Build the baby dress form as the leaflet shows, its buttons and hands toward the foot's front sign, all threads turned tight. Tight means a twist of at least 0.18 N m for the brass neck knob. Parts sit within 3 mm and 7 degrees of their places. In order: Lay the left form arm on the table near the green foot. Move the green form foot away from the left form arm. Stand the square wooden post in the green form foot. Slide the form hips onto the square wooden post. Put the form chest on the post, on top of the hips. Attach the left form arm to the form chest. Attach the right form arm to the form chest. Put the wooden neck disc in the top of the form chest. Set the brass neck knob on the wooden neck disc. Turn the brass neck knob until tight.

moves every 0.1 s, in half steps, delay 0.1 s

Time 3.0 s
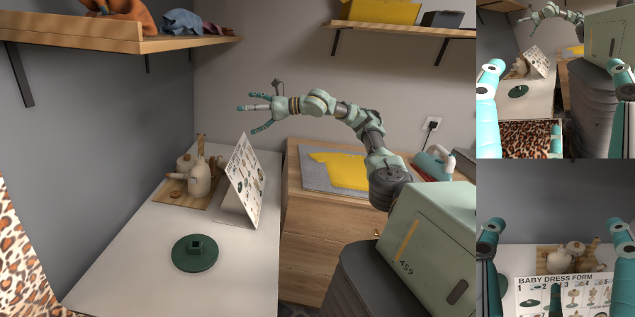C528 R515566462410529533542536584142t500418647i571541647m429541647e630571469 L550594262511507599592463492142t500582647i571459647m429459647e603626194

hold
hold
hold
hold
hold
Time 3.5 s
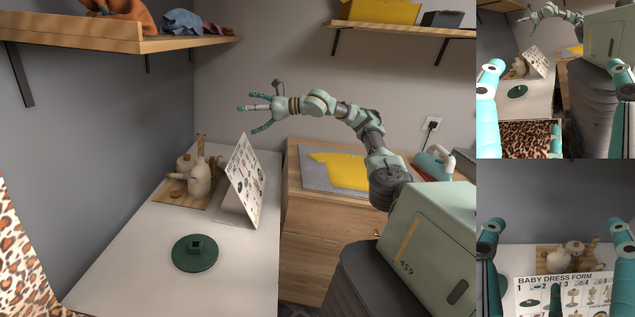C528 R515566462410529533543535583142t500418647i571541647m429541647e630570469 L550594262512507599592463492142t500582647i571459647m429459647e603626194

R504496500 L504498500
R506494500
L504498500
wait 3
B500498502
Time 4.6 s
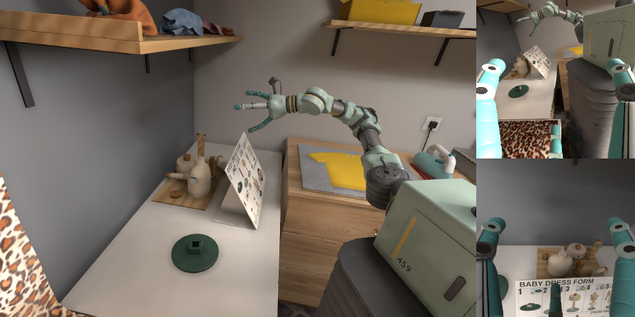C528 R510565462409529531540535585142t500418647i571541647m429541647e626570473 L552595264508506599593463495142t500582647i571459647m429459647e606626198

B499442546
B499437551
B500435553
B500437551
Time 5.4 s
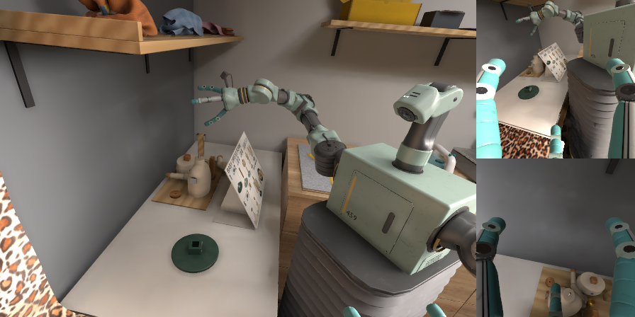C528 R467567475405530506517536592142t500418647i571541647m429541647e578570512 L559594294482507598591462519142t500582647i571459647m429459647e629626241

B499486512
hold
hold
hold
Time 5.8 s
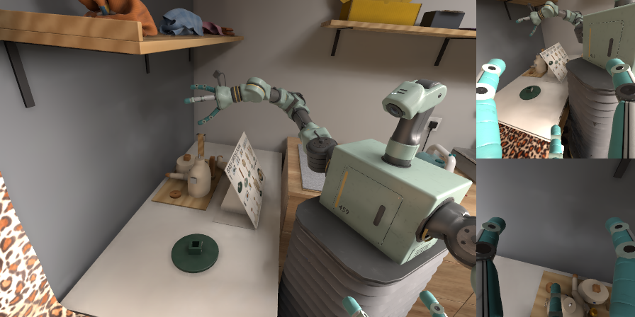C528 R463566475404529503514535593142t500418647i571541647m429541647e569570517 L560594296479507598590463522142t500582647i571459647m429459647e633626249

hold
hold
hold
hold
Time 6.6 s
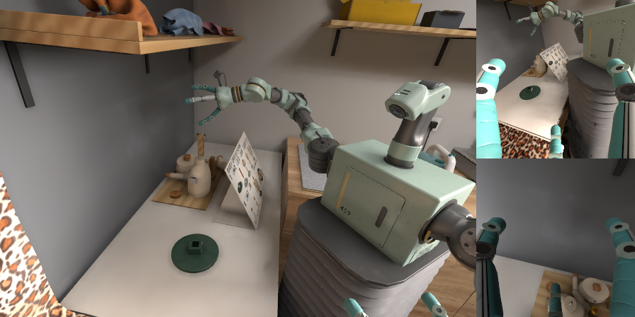C528 R463568477405531504516538591142t500420647i570540647m430540647e570571517 L560594296479507598590463522142t500582647i571459647m429459647e632626249

R520570611454528486500t500510500i491495500m509495500
R523574619448532485500t500507499i491495499m509495499
R522572621446536485500t500506500i491495500m509495500
R525570620441542485500t500505500i491495500m509495500
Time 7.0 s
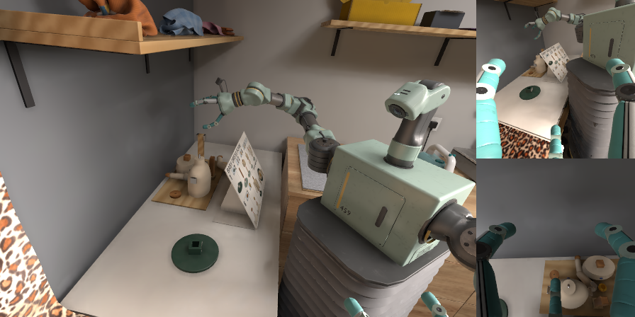C528 R467580496409540509533559573116t500433647i557533647m443533647e580576519 L561594296479507598590463522142t500582647i571459647m429459647e632626249

R527568621439546486500t500506500i490494500m510494500
R528568623434550488500t500507500i490495500m510495500e519536501
R530566624431554489500t500508500i496498500m504498500e514538502
R530566624426560492500t500508500i496498500m504498500
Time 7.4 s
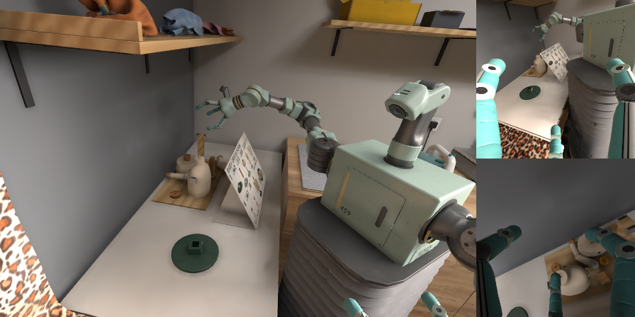C528 R471593517416552516554577535094t500441647i546526647m454526647e587582519 L560594296479507598590463522142t500582647i571459647m429459647e632626249

R532566623421564492500t500508500i498499500m502499500
R531566620414570493500t500503500i490494499m510494499
R533564615411574496500t500499500i499499500m501499500
R533564606410576498500t500504500i496497500m504497500
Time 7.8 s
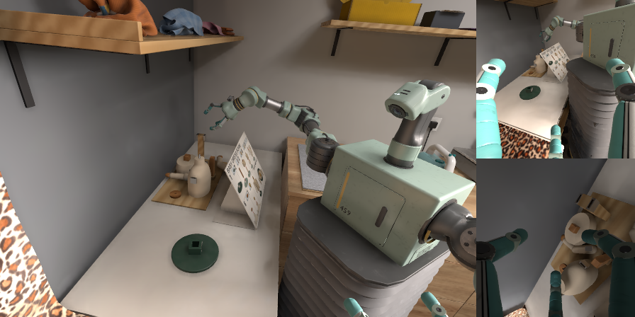C528 R476605539425564518559576474080t500448647i540523646m460523646e587588519 L560594296479507598590463522142t500582647i571459647m429459647e632626249

R532564597410576498500t500502500i504502500m496502500e471528501
R532562586409576496500e463526500
R532564575407576495500
R534566565408576493500
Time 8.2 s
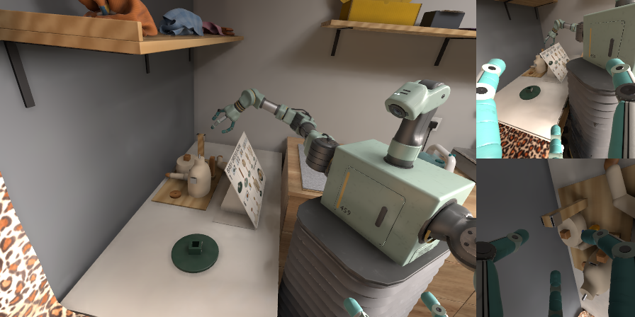C528 R482617555434574512534544417082t500450647i542524646m458524646e583592519 L560594296479507598590463522142t500582647i571459647m429459647e632626249

R536572555409574491500
R542578541408572489500
R546584525406572486500
R555594507407570480500
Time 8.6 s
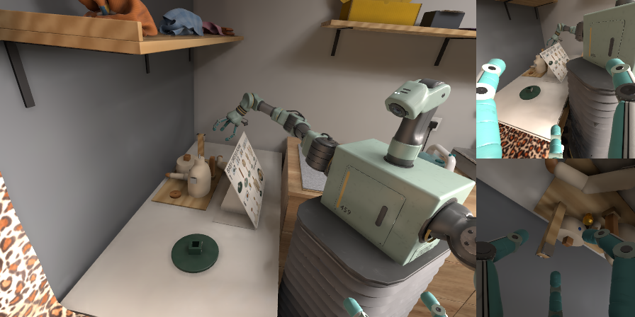C528 R488631564440580496493490401084t500450647i543525646m457525646e575594519 L560594296479507598590462522142t500582647i571459647m429459647e632626249

R560598490408566476500e471536492
R563598472415558474500e486544492
R560590459425550476500
R550574457442538479500
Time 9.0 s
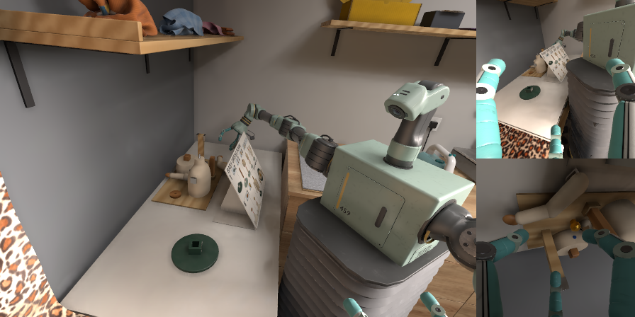C528 R498648561445580475454446430084t500450647i543525646m457525646e570600518 L560595296479507598590462522142t500582647i571459647m429459647e632626249

R539558462457528483500
R524534473474516490500
hold
hold
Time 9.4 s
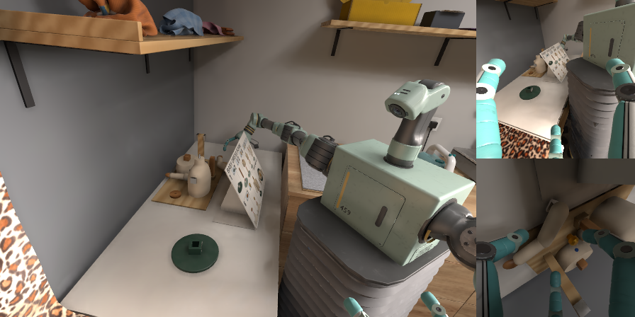C528 R504658555447577464438436454084t500450647i543525646m457525646e573606518 L560594296479507598590463522142t500582647i571459647m429459647e632626249

hold
hold
R491512494504494500500t500505500i496498500m504498500
R479530487510488497500
R467546480512488498500t500505500i496498500m504498500
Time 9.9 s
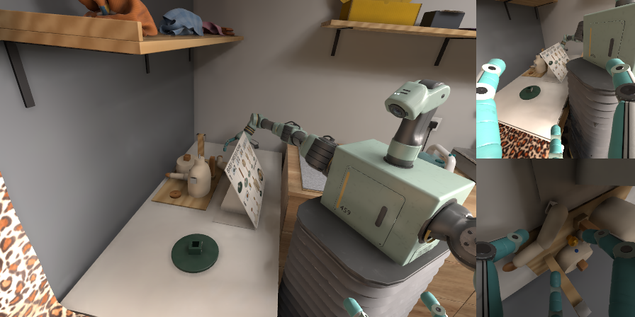C528 R504658554448577464438437453083t500451647i543524646m457524646e573607517 L560594296479507598590463522142t500582647i571459647m429459647e632626249

R464550477509490499500i497498500m503498500
R468548478t500512498i485492497m515492497
R473542481t500504499i495497499m505497499
R481534484t500499500i501501500m499501500
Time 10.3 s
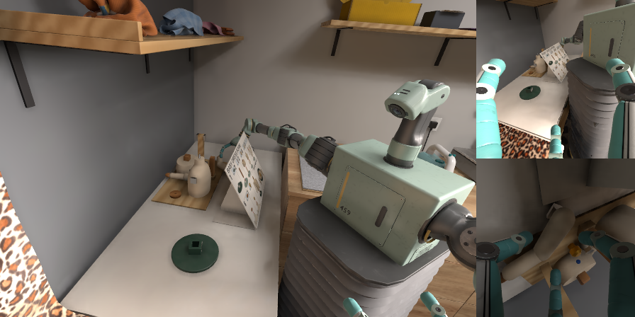C528 R498667551451580464441440446068t500458646i536521646m464521646e568611516 L560594296479507598590462522142t500582647i571459647m429459647e632626249

R484526485i506503502m494503502
R490514492
hold
hold
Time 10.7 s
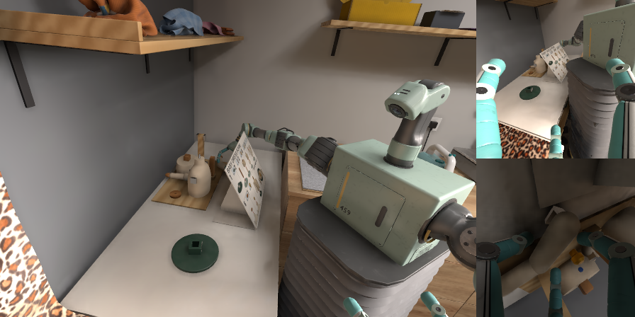C528 R494673548451580465441440446069t500457646i537521647m463521647e566614515 L560594296479507598590463522142t500582647i571459647m429459647e632626249

R503496499
hold
hold
R501500498t500504500i496498500m504498500
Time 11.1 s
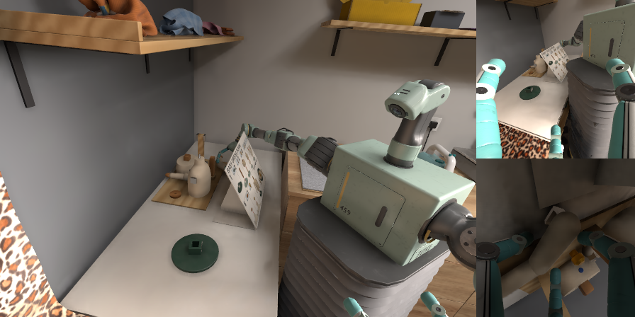C528 R494673548451580465441440446070t500457646i537521647m463521647e566614515 L560594296479507598590463522142t500582647i571459647m429459647e632626249

R499502497t500505500i495498500m505498500
Rt500505500i495497500m505497500
Rt500505500i495497500m505497500
Rt500505500i495497500m505497500
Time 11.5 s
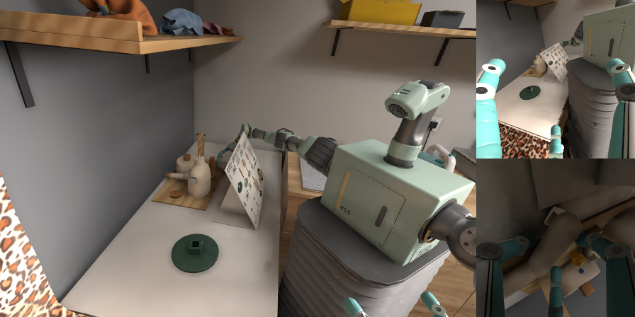C528 R494674548451580465441440446060t500462646i533519647m467519647e565615515 L560594296479507598590462522142t500582647i571459647m429459647e632626249

Rt500505500i495497500m505497500
Rt500505500i495497500m505497500
R502494501t500501500i498499499m502499499
R503486503t500509497i489493495m511493495
R503476508501500498500t500517493i480487490m520487490
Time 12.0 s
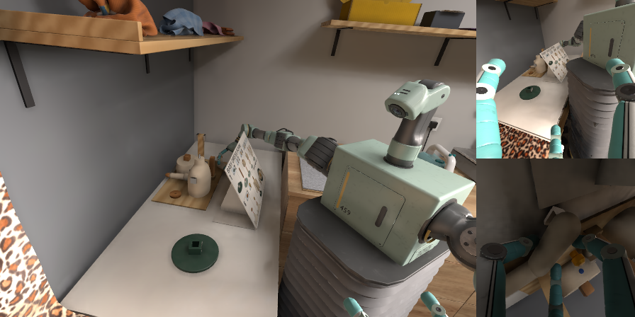C528 R494674548451580465441440446050t500466647i528517647m472517647e565615515 L560594296479507598590463522142t500582647i571459647m429459647e632626249

R504468510503500499500t500523491i475484487m525484487
R506462513503498497500t500523491i482485490m518486491
R508452518508498497500t500526490i488484493m510485494
R508438527512498496500t500524491i492482494m504485496
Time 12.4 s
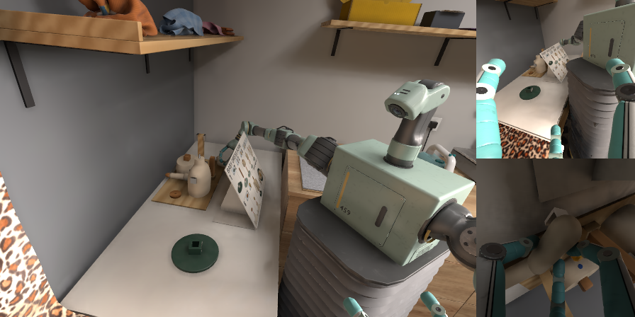C528 R494670550452580465441441445033t500467646i515515642m487514642e565612516 L560594296479507598590463522142t500582647i571459647m429459647e632626249

R509422536517500494500i493481494m503484496
R507410542519498495500e496444509
R505402536516498493500i494480493m502484495e490440504
R504400527510498496500i495480493m501484496
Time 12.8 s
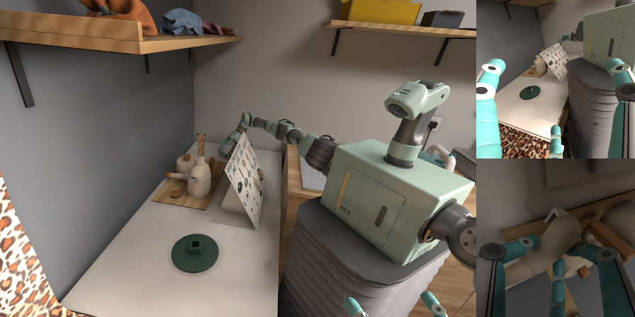C528 R495658556455585472439448440032t500466646i515514643m487513642e566603517 L560594296479507598590463522142t500582647i571459647m429459647e632626249

R504406517506500496500
R503418508503500497500t500526490i496480494m500484497
R503446503
Ri498480494m498484497
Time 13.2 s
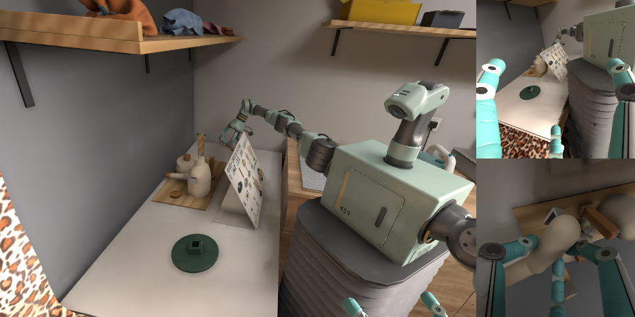C528 R496642560457587476438453437033t500465647i515513643m487512643e564593518 L560594296479507598590462522142t500582647i571459647m429459647e632626249

hold
Ri498479494m497483496
hold
R503496499
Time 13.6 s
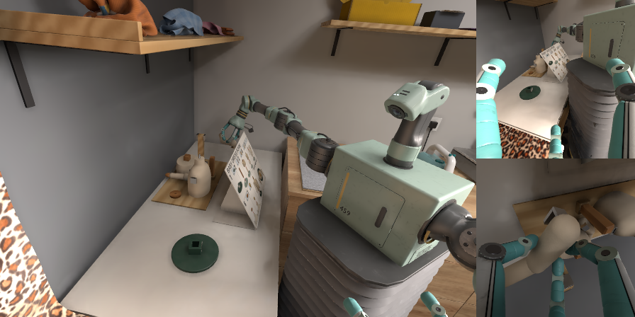C528 R496639560458588476438453437033t500465647i516513644m487512643e563591518 L560594296479507598590463522142t500582647i571459647m429459647e632626249

R503486499e500492500 L503488499e500488500
R503470499t500527489i498481494m496483497e500476500 L503472499e500472500
R503452499e498458499 L503452499e498456499
R503442499e498448499 L504444500e496448499
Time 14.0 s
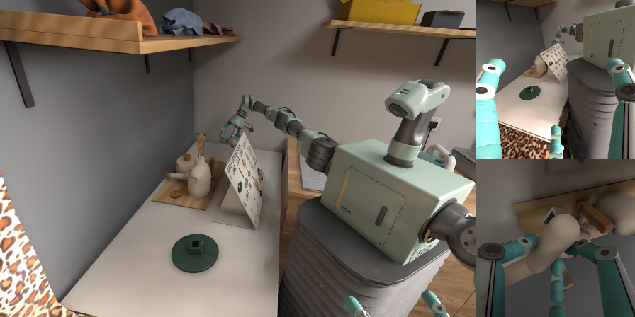C528 R496637560458587476438453437033t500464647i515512643m486511643e563590518 L560593296479507598590462522142t500582647i571459647m429459647e632625249

R503442499e498448499 L504444500e496450499
R503450499e498454499 L503452499e499454502
R503468499e500468500 L503470499e501466503
hold
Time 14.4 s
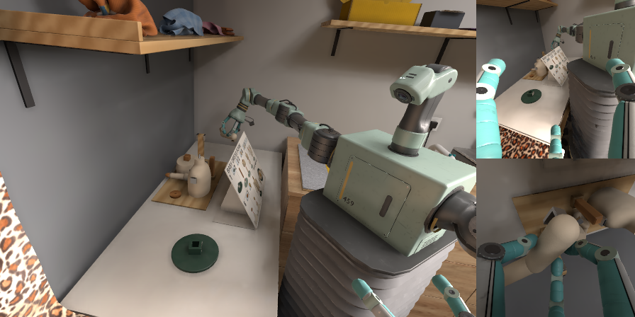C528 R496628560458588476438453437033t500464647i515512643m486511643e563581518 L560583296479507598590463522142t500582647i571459647m429459647e632616248

hold
Rt500528488i499481495m496485497
hold
hold
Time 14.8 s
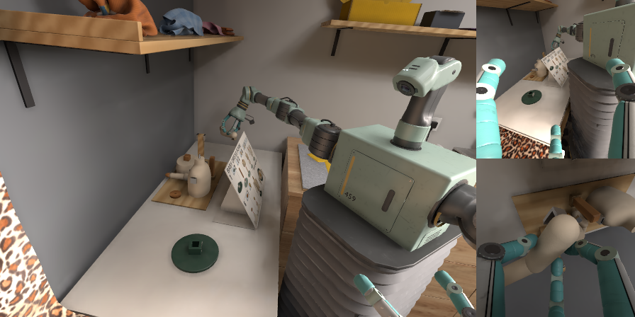C528 R496627560458587476438453437033t500464647i515512643m486511643e563579518 L560582296479507598590462522142t500582647i571459647m429459647e632614249

R490472483501496503500
R477448465499494504500
R464424440499492504500
R458418423499492504500
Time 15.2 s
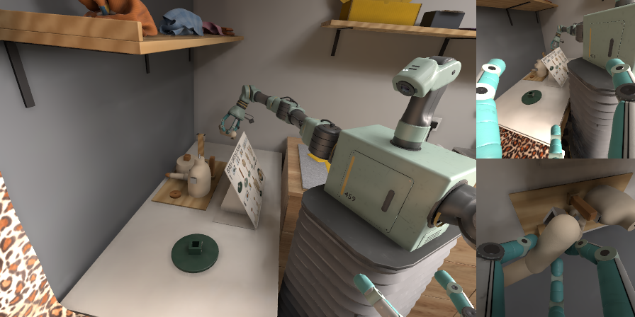C528 R494624558457587476440453436033t500464646i515512643m486511643e564578518 L560582296479507598590463522142t500582647i571459647m429459647e632614249

R456420407499490504500
R457430398498490506500e512498503
R460442391498490506500e507506503
R460454385498490506500e501512503
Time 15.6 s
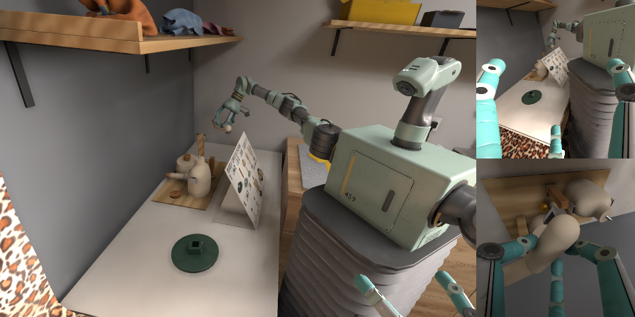C528 R486611543457586473444451433033t500464646i515512643m486511643e567574519 L560582296479507598590462522142t500582647i571459647m429459647e632614249

R460468380499488504500e497512501
R461482377499488502500e488516497 Le497502501
R462494375499488502500e482518497
R463504373499490502500e474520496
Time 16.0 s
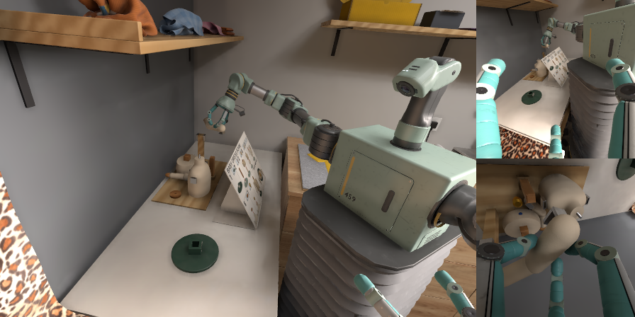C528 R479605523457585470449449430033t500464646i515512643m486511643e567577519 L560582296479507598590463522142t500582647i571459647m429459647e632614249

R464514375500490500500
R463522377502490501500
R464530380503490499500
R463538384503490499500
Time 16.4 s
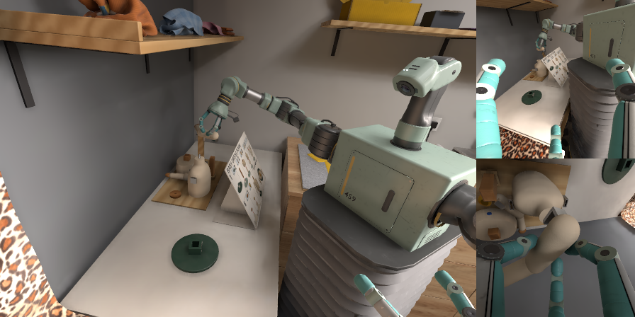C528 R472607501459585468453450427033t500464646i515512643m486511643e562580518 L560582296479507598590463522142t500582647i571459647m429459647e632614249

R460544385503490499500
R459550388503490497500
R455556391503490497500
R453560397504490495500
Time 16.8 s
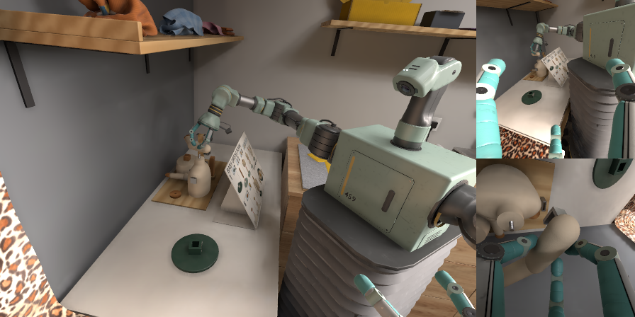C528 R464615481462586467457452423033t500464646i515512643m486511643e554580516 L560582296479507598590463522142t500582647i571459647m429459647e632614249

R450564400504490495500
R448566406505490493500
R443570410505492493500
R440570418505492493500
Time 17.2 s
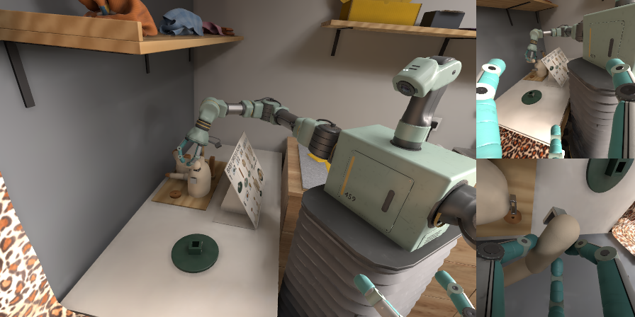C528 R456627464467588467460455420033t500464646i515512643m486511643e540578511 L560582296479507598590463522142t500582647i571459647m429459647e632614249

R444564430505492493500
R451554446505492493500
R470534466
R487514484503498499500
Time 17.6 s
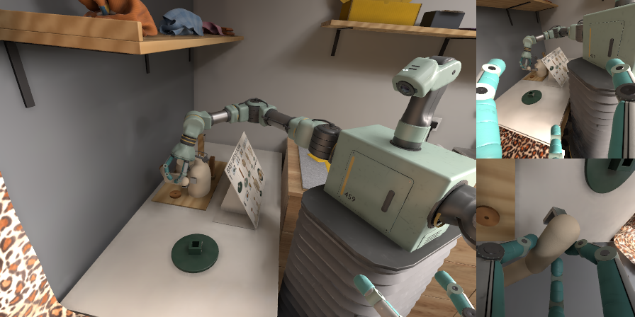C528 R446639451473591468463460417033t500464646i515512643m486511643e524577501 L560582296479507598590462522142t500582647i571459647m429459647e632614249

hold
R502496501
hold
R499500497
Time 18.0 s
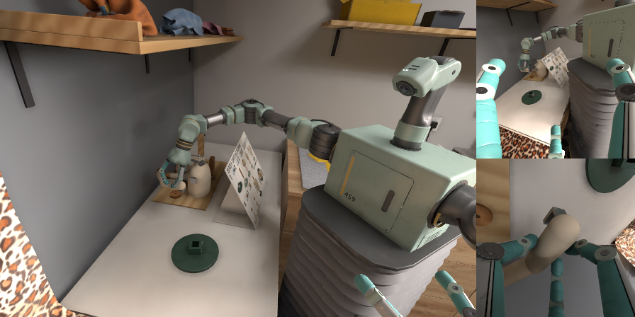C528 R444641449474591469463461416033t500464646i515512643m486511643e521577499 L561582296479507598590463522142t500582647i571459647m429459647e632614249

R491512479
R482528458e461498467 Le496502500
R470546434498500499500
R461558420
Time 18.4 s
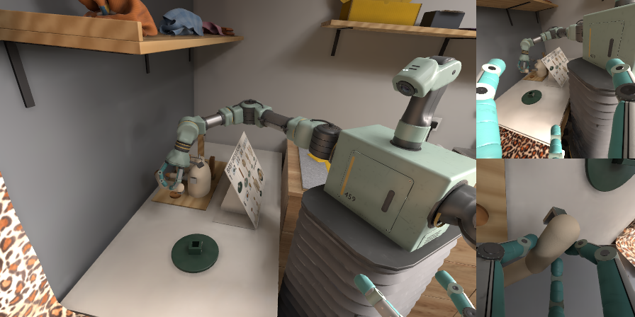C528 R442644446474591469463461416033t500464646i515512643m486511643e519577497 L560582296479507598590463522142t500582647i571459647m429459647e632614249

R456564411
R457568409
R462566418499500502500
R469564432
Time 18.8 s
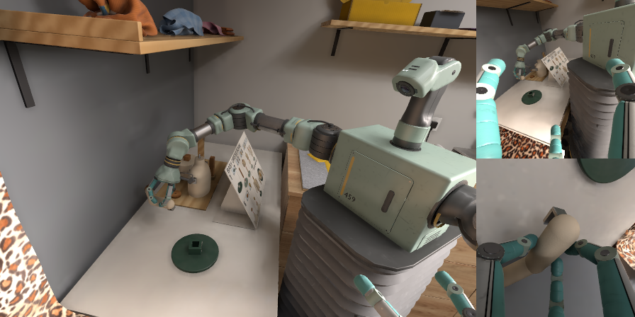C528 R435655432475591468463460416033t500464646i515512643m486511643e507579485 L560582296479507598590463522142t500582647i571459647m429459647e632614249

R479562451497500501500
R485560468
R493554484
R498544495
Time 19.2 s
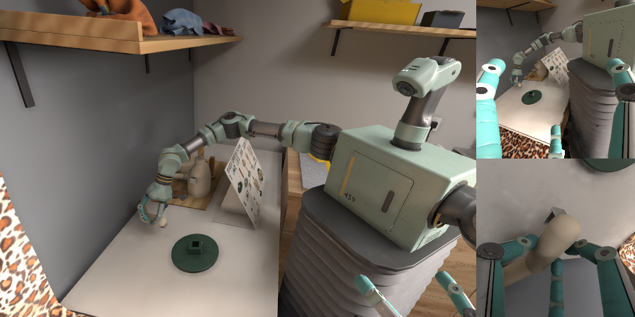C528 R430666421475591467463459417033t500464646i515512643m486511643e501585475 L560582296479507598590463522142t500582647i571459647m429459647e632614249

R503532499
R502520501
R503510499
hold
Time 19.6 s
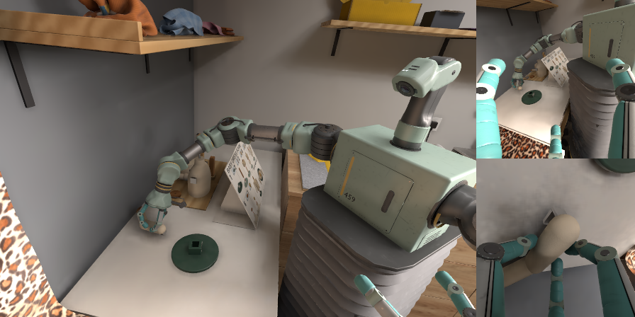C528 R429674421474591467463459417033t500464646i515512643m486511643e500589472 L560582296479507598590463522142t500582647i571459647m429459647e632614249

hold
hold
Rt500522493i497488497m500492499
Rt500508498i499496499m499497500
Rt500499500i501500500m499500500
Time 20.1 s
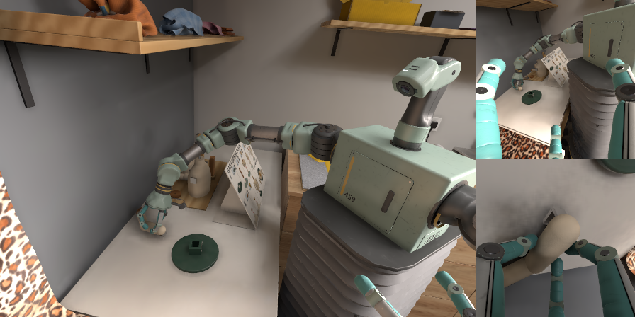C528 R429674421474591467463459417033t500464646i515513644m486511643e500590472 L560582296479507598590463522142t500582647i571459647m429459647e632614249

Rt500497500i502500500m498501500
Rt500497500i504501500m496501500
Rt500497500i504501500m496502500
Rt500488500i519508502m481509503
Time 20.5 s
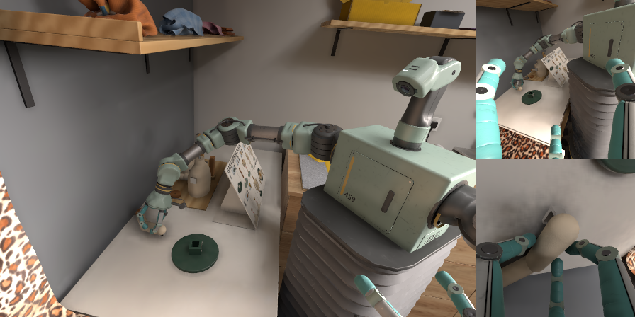C528 R429674421474591467463459417038t500460646i517514644m484512643e500590472 L560582296479507598590463522142t500582647i571459647m429459647e632614249

Rt500489500i520509502m480510503
Rt500495500i517507502m482508503
Rt500502500i509504501
Rt500504500m495502500
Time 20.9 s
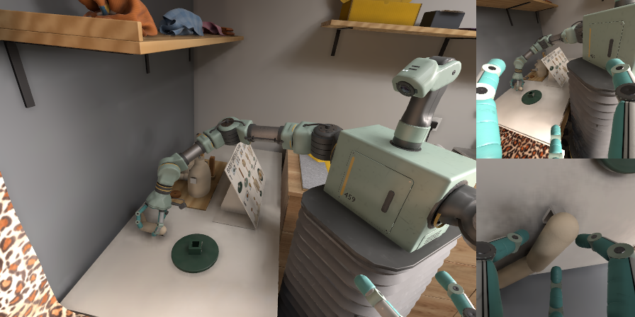C528 R429674421474591467463459417072t500450646i535522646m465521646e500590472 L560582296479507598590463522142t500582647i571459647m429459647e632614249

R504494501
R506492502i501500500
R508482507i501500500
R509470510
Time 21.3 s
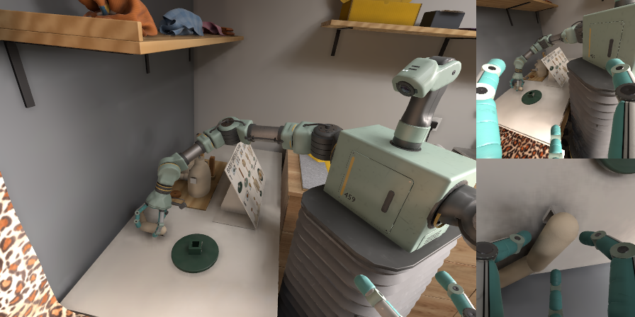C528 R429674421474591467463459417075t500454647i539523646m461523646e500589472 L560582296479507598590463522142t500582647i571459647m429459647e632614249

R513460512500496500500
R516456513503490499500
R528456505506470496500
R538458498510448496500
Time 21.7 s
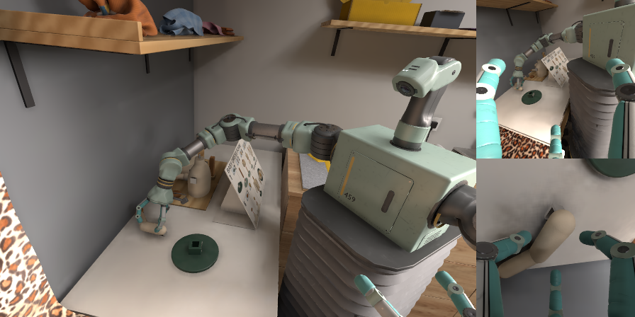C528 R431669423475591467465459416075t500454647i539523646m461523646e501586476 L560582296479507598590463522142t500582647i571459647m429459647e632614249

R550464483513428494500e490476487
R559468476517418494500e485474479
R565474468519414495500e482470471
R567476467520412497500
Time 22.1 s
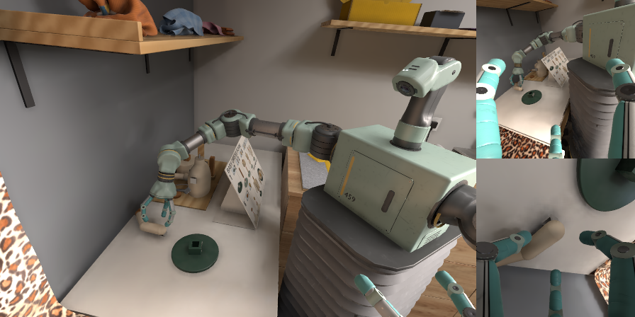C528 R439663421490594467496467406075t500454647i539523646m461523646e501582476 L560582296479507598590463522142t500582647i571459647m429459647e632614249

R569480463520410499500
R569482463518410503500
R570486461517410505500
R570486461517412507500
